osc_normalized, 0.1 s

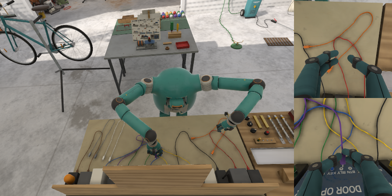R 532 -178 967, 5 7 -100, -6 100 7, 2, tips 0 -11 144, 12 5 146, -12 13 147. L 372 310 995, -22 -5 -97, -1 100 -5, 22, tips 0 20 145, 12 -19 146, -12 -19 146. Base. Camera 974 -124 2038, -67 -9 -74, -2 99 -10

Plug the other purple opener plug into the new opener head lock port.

[0.003, -0.005, 0.001, 0.001, 0.002, -0.010, 1.00, 0.000, 0.000, 0.000, 0.000, 0.000, 0.000, 0.000, 0.000, 0.000, 0.000, 0.000, 0.000, 0.000, 0.000, 0.000, 0.65, 0.000, 0.000, 0.000, 0.000, 0.000, 0.000, 0.000, 0.000, 0.000, 0.000, 0.000, 0.000]
